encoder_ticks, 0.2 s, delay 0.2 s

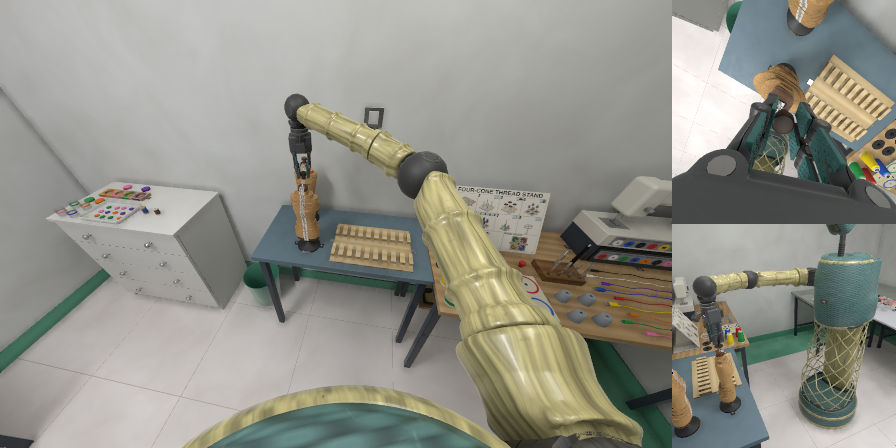R joints 95 14 97 53 90 99 -136, 967 -32 404, -1 1 -100, -8 -100 -1, 25. Torso joints 723. Base. Head -10 40. Camera 134 -16 823, 75 -14 -64, -18 -98 0
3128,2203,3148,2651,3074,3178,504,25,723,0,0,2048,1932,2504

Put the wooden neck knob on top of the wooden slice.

3131,2131,3134,2509,3057,3161,380,0,722,0,0,2048,1932,2504
